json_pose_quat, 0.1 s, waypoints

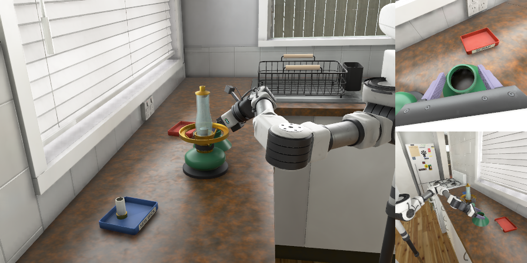R 738 -183 59, 77 -29 -57, -35 -94 0, 76. Base. Camera 573 1006 513, 16 -92 -36, -99 -16 -4
{"arm": {"position": [0.738, -0.183, 0.059], "rotation": [0.083, 0.872, -0.155, 0.457], "gripper": 0.076}, "base": [0.000, 0.000, 0.000]}

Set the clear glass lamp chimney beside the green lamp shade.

{"arm": {"position": [0.737, -0.183, 0.068], "rotation": [0.083, 0.872, -0.154, 0.457]}}
